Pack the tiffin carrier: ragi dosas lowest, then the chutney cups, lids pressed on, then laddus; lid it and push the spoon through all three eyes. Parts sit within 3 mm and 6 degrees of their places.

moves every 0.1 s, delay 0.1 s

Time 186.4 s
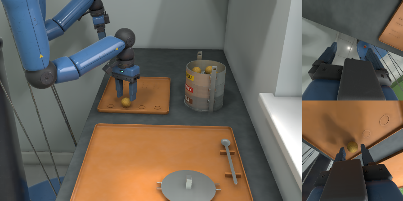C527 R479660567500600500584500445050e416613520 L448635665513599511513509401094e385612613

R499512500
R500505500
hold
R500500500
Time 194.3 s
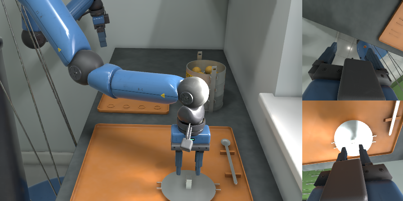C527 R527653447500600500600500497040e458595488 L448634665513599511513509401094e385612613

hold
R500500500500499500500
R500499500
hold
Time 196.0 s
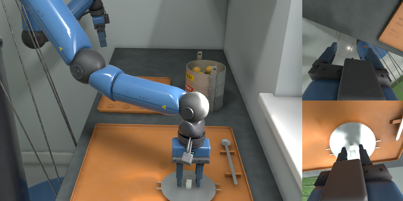C527 R528663448500600500600500497040e459594487 L448634665513599511513509401094e385612613

hold
hold
hold
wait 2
R500491502500501500500
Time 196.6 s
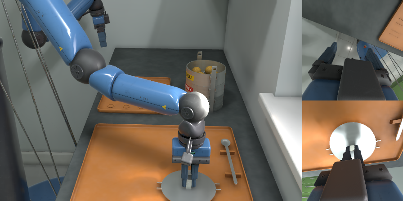C527 R528663448500600500600500497014e459594487 L448634665513599511513509401094e385612613

R500482506501502500500
R500476521502506500500
R500473536502510500500
R500475546503513500500
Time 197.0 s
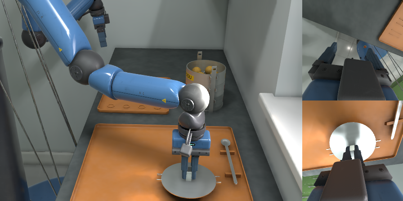C527 R528657452500600501600500492014e457596490 L448634665513598511513509401094e385612613

R500478549504514500500
R500480550504514499500
R500481550503514499500
R500481550503514499500
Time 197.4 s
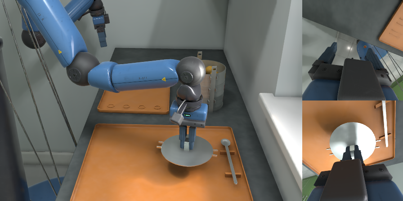C527 R528647473502600505596500472014e453601498 L448635665513599511513509401094e385612613

R501480550504515499500
R501480550504515499500
R501479550503514498500
R501480549503514497500
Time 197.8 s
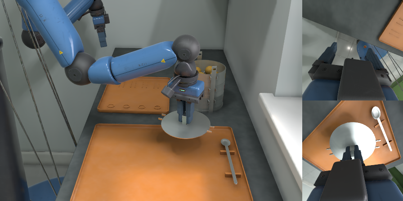C527 R528638495506599509587500451014e451604506 L448634665513599511513509401094e385612613

R501480549504514496500
R501480549504514496500
R502480549504514496500
R502480549504514496500
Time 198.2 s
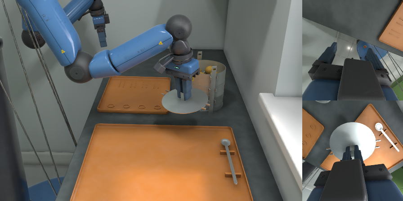C527 R529630517513598512574498433014e449605513 L448634665513599511513509401094e385612613

R501479549503514496500
R501479549503513497500
R502480548504514497500
R506483548504514498500
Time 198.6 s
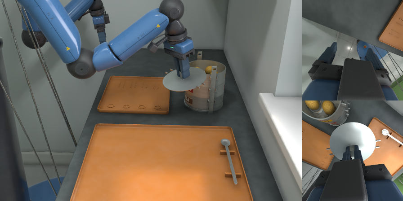C527 R530621538522597512558497419014e449605521 L448634665513599511513509401094e385612613

R511487547503514499500
R520494544502515500500
R528500542501515500500
R530502538501513499500
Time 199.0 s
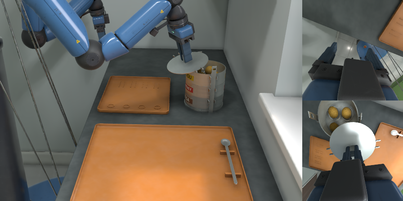C527 R535616559526596511539500408014e455600531 L448634665513598511513509401094e385612613

R528503533501511498500
R521502523501508498500
R513500514500505498500
R506499505
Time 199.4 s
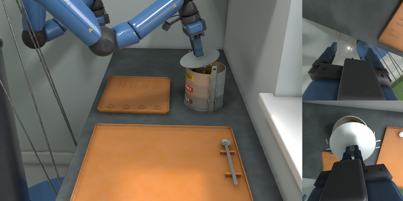C527 R547617574529596507522500403014e463592539 L448635665513599511513509401094e385612613

hold
hold
hold
hold
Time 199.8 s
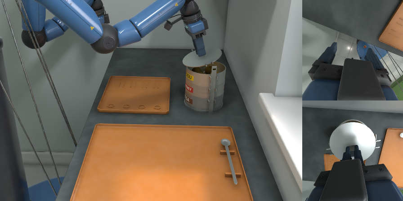C527 R549617575530595506520500402014e464591540 L448634665513599511513509401094e385612613

R504503501
R509505502
R512504503500500501500
R511502502500500504500
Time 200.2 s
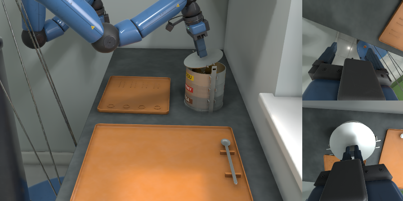C527 R551618575530595506521500402014e465590541 L448635665513599511513509401094e385612613

R507499501499500507500
R503499501498500509500
R501500500498500510500
R501501500498500510500
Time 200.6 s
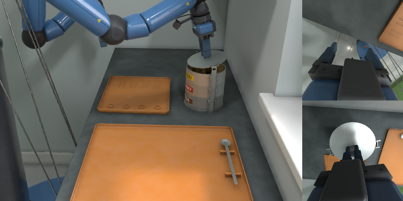C527 R554619576520598504521500402014e472583543 L448635665513598511513509401094e385612613

R501502500498500510500
R501503500498500509500
R500504500498500507500
R499503500499500505500
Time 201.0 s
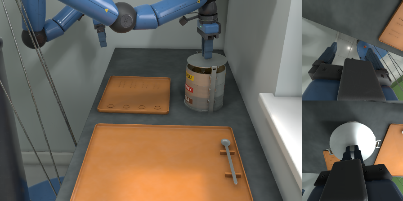C527 R555620576504600501521500402014e479574545 L448635665513599511513509401094e385612613

hold
hold
hold
hold
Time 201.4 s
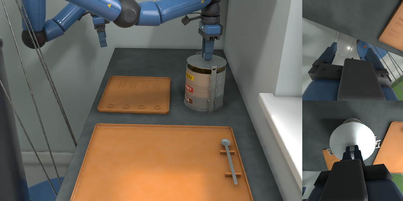C527 R555621576500600500521500402014e481571545 L448635665513599511513509401094e385612613

hold
R500504500
R499509500499500500500
R499510500
R500509501
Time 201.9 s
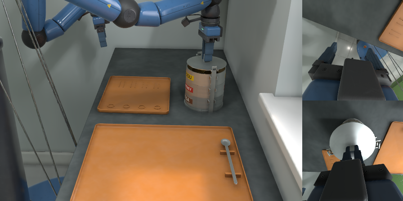C527 R555623576500600500521500402014e481571545 L448635665513599511513509401094e385612613

R500507500
R499505500500500500512
hold
hold
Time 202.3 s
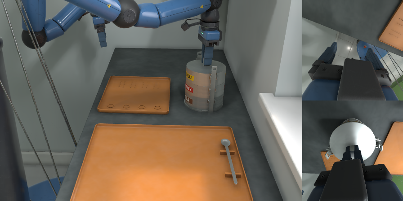C527 R555627576500600500521500402014e481571545 L448634665513599511513509401094e385612613

hold
hold
hold
hold
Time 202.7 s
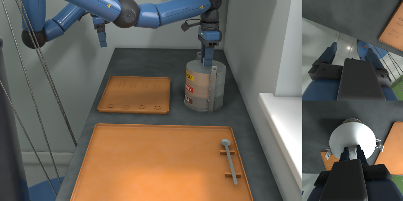C527 R554627576500600499521500402026e481571545 L448635665513599511513509401094e385612613

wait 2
R500491500
R500480500500501500500
R500469500500506499500
R500463498500512499511
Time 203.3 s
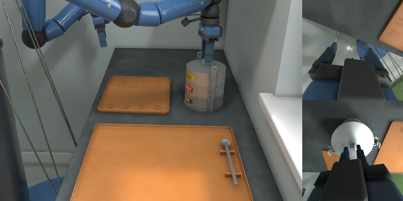C527 R555621576500600500519500402026e481571545 L448635665513599511513509401094e385612613

R501471492500516499500
R502486485500518498500
R502499477500518498500
R503507471500518498500
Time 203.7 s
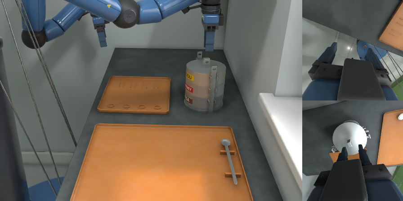C527 R555611572503600499494500400037e482571544 L448635665513599511513509401094e385612613

R504509469500518498500
R504509469499518498500
R503509470499518498500
R503509470499518498500
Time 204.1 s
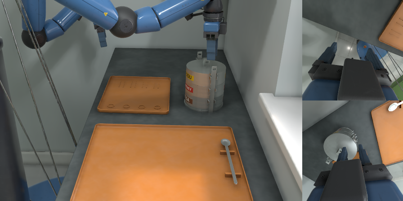C527 R557615558505600498467500406037e480577538 L448634665513599511513509401094e385612613

R503509469499518498500
R503509470499518498500
R503509470499518498500
R503509469499518498500
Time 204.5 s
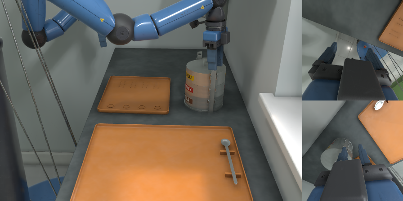C527 R558619545507600495442500419037e478581532 L448635665513599511513509401094e385612613

R503509469498518498500
R502509469498518499500
R502509470498518499500
R503509469498519498500
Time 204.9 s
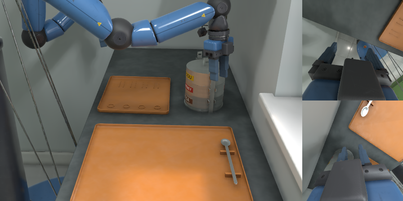C527 R559623531507599490421500438037e477583526 L448634665513599511513509401094e385612613

R503509469498519498500
R502509470498518499500
R502509469498518499500
R502508470498518499500
